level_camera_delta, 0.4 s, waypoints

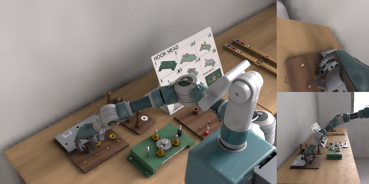R -196 1260 1108, 0 100 0, -99 0 15, 30, tips 15 23 124, 24 69 125, 6 67 125, -10 40 66, -21 39 59. Base. Camera 1300, 1 65 76, 100 -2 0

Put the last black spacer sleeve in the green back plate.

R499499499500500501488t500505500i500493500m500492500r500500499l500500500 B500500500
